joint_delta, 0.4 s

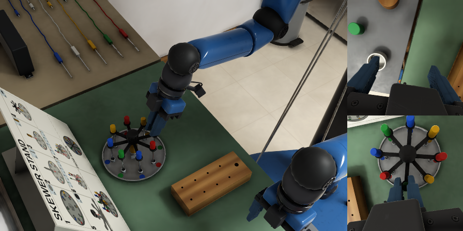R joints -3 12 93 -3 -83 7, 593 -195 99, 38 -2 -93, -6 -100 0, 12. L joints -2 16 96 0 -102 2, 564 200 130, 18 0 -98, 0 -100 0, 94. Torso joints 801. Base. Camera 970 361 954, -40 -50 -77, -80 59 3

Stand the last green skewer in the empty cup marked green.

R501498493500510499488 L500500499500500500500 B500500500
